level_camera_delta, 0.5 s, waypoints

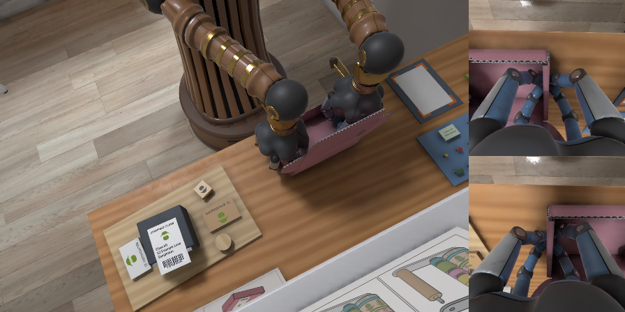R 70 775 279, 2 100 -3, 95 -3 -32, 15, tips 0 -12 176, 24 0 175, 1 23 174, -10 -1 173. L 262 771 375, 2 100 -3, 32 2 95, 12, tips 0 15 175, 17 -2 172, 3 -16 171, -12 4 173. Base. Camera 1601, -7 94 34, 100 7 0

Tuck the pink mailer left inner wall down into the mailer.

R501502501500500500504t500498501i502500500m500502500r498500501 L497502499500501500504t500502500i502500500m500498500r497500500 B500500500
